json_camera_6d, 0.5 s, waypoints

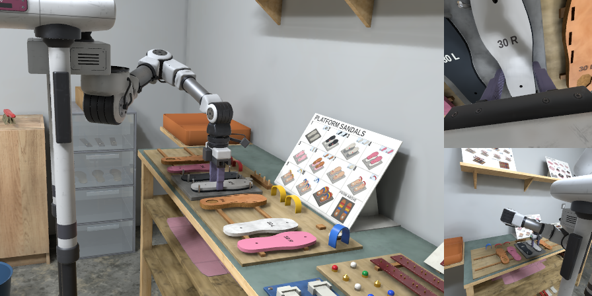R -18 109 1460, -5 97 25, 34 26 -90, 53. Base. Camera 508, 6 -97 -25
{"arm": {"position": [-0.018, 0.109, 1.460], "rotation": [0.938, -0.043, 0.345, 0.344, 0.256, -0.903], "gripper": 0.053}, "base": [0.000, 0.000, 0.000]}

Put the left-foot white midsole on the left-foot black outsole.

{"arm": {"position": [-0.017, 0.104, 1.458], "rotation": [0.938, -0.044, 0.345, 0.344, 0.256, -0.904], "gripper": 0.065}, "base": [0.000, 0.000, 0.000]}
